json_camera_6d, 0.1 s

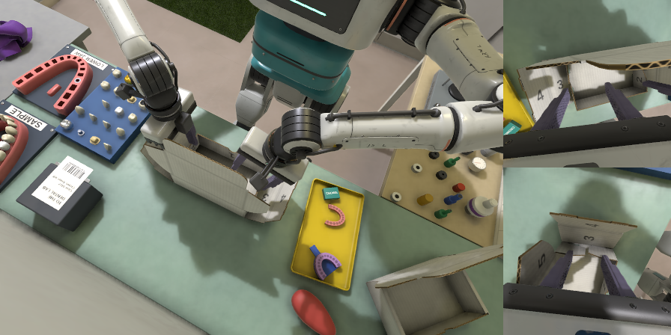R -170 -42 714, 2 46 89, 43 -80 41, 60. L -2 19 669, -31 29 91, -85 -52 -12, 75. Camera 1541, 9 -40 -91
{"right": {"position": [-0.170, -0.042, 0.714], "rotation": [-0.901, -0.376, 0.215, 0.433, -0.804, 0.408], "gripper": 0.060}, "left": {"position": [-0.002, 0.019, 0.669], "rotation": [-0.435, 0.805, -0.403, -0.846, -0.518, -0.122], "gripper": 0.075}}

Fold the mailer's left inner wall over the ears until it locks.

{"right": {"position": [-0.172, -0.038, 0.723], "rotation": [-0.899, -0.382, 0.215, 0.437, -0.806, 0.399], "gripper": 0.059}, "left": {"position": [0.047, 0.034, 0.642], "rotation": [-0.435, 0.809, -0.396, -0.878, -0.478, -0.010], "gripper": 0.090}}
